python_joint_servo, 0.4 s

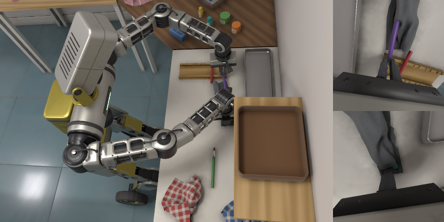R joints 83 -11 -96 38 87 -81 -45, 545 54 15, 4 0 -100, 100 9 4, 0. L joints 89 46 -97 76 91 -82 -55, 527 293 49, 0 0 -100, -100 -8 0, 9. Torso joints 328. Base. Camera 549 -502 1222, -20 44 -88, 98 10 -17
right.servo_j([1.448, -0.183, -1.669, 0.670, 1.525, -1.407, -0.793])
right.gripper.move(0.000)
left.servo_j([1.550, 0.801, -1.687, 1.334, 1.592, -1.439, -0.954])
left.gripper.move(0.009)
torso.move(0.328)
base.move(0.000, 0.000, 0.000)

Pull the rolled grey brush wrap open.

right.servo_j([1.448, -0.183, -1.667, 0.671, 1.524, -1.410, -0.792])
right.gripper.move(0.002)
left.servo_j([1.550, 0.801, -1.686, 1.333, 1.592, -1.439, -0.954])
left.gripper.move(0.007)
